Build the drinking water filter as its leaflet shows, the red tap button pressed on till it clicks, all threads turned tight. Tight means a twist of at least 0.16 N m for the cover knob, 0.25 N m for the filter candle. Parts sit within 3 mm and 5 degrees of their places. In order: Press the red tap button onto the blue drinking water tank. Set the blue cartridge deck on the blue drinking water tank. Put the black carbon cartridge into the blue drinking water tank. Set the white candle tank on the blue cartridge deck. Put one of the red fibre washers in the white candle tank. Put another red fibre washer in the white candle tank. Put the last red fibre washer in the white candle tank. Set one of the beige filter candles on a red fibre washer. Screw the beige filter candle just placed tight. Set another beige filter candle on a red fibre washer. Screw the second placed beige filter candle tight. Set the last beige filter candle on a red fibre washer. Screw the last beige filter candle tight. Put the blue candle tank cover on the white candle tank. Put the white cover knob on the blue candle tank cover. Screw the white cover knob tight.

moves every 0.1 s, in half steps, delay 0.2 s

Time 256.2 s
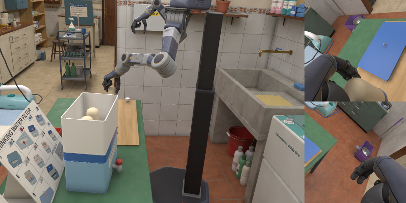C521 R481565757500600500402500483053t515513624i524581626m507581625r490540566l479539559e557570776 L450634627499600500590501456042t516482624i524425626m506425626r490458556l478458551e520572550

L502434409500464500500
L502434409500464500500
L502434409499466498500e535462481
L502434409499466498500e530460484
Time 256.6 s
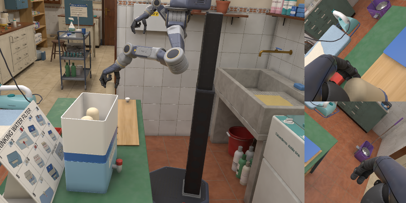C521 R481565757500600500402500483053t515513624i524581626m507581625r490540566l479539559e557570776 L450620607499600500598501481042t516482624i524425626m506425626r490458556l478458551e533565544

L500434410500464500500e529464486
L501434412500464500500e526466489
L503434411498466501500e521464489
L502434409498466501500e517464489
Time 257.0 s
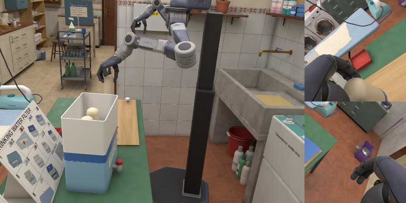C521 R481565757500600500402500483053t515513624i524581626m507581625r490540566l479539559e557570776 L450604584500600501599500512042t516482624i524425626m506425626r490458556l478458551e541557541

L502434409500464500500e513464490
L503434411500464500500e506460491
L503436411500466500500e505462492
L502434409500464500500e497462492
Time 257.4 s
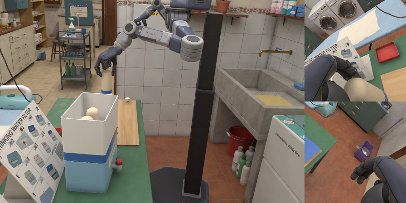C521 R481565757500600500402500483053t515513624i524581626m507581625r490540566l479539559e557570776 L451589564499600500592501538042t516482624i524425626m506425626r490458556l478458551e546549539

L504434408499464498500e496458490
L503434411499466498500e490462492
L503434411498466501500e487462494
L504440415498464501500e487460494
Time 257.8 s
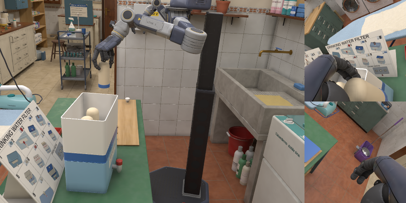C521 R481565757500600500402500483053t515513624i524581626m507581625r490540566l479539559e557570776 L451575544500600500579500562042t516482624i524425626m506425626r490458556l478458551e546541537

L504464427500464500500e481470496
L503498444500464500500e479488497
L500544467498466501500e483512499
L500578486498466501500e482534502
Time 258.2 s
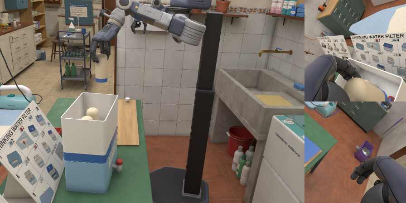C521 R481565757500600500401500483053t515513624i524581626m507581625r490540566l479539559e558570776 L451564526500600501559500581042t516482624i524425626m506425626r490458556l478458551e543533536

L502600499500464500500e479546504
L503608501500464500500e475550506
L503602501497466499500e472550508
L504592502499470498500e473548510
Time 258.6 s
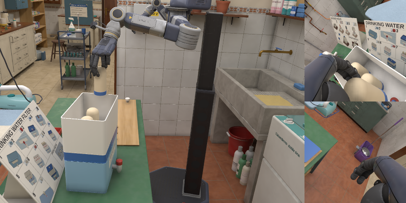C521 R481565757500600500402500483053t515513624i524581626m507581625r490540566l479539559e557570776 L451579521499600501535500594042t516482624i524425626m506425626r490458556l478458551e539539536

L504568502500478500500e478536509
L503542501500486500500e487522506
L501518502e492510503
L504504502500498500500e498502501
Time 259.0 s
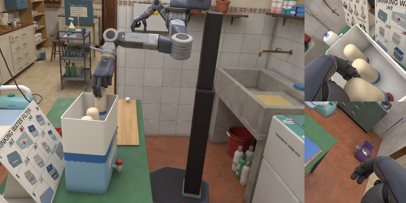C521 R481565757500600500402500483053t515513624i524581626m507581625r490540566l479539559e557570776 L451600521500600500514500599042t516482624i524425626m506425626r490458556l478458551e534549538

hold
hold
hold
Lt500482497i500508498m500510497r500499500
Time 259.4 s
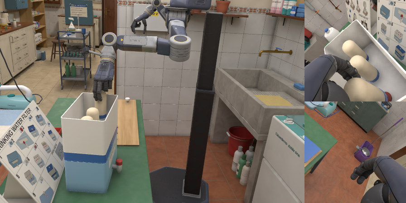C521 R481565757500600500402500483053t515513624i524581626m507581625r490540566l479539559e557570776 L451602521500600500511500599042t516482624i524425626m506425626r490458556l478458551e533551538

L501496502
L502494503
hold
hold
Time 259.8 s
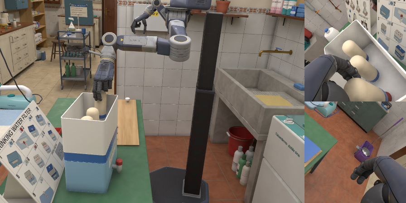C521 R481565757500600500402500483053t515513624i524581626m507581625r490540566l479539559e557570776 L451602521500600500511500599042t515482624i524425625m506425626r490457556l478458551e533551538

hold
L502504499
L498512497
L494520494
L493524493
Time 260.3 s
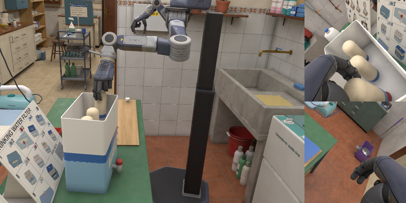C521 R481565757500600500402500483053t515513624i524581626m507581625r490540566l479539559e557570776 L451603521500600500511500599042t515483624i524426625m506425626r490457556l478458551e533551538

L495524496
L496520498t502481496
L500516500
L503514501
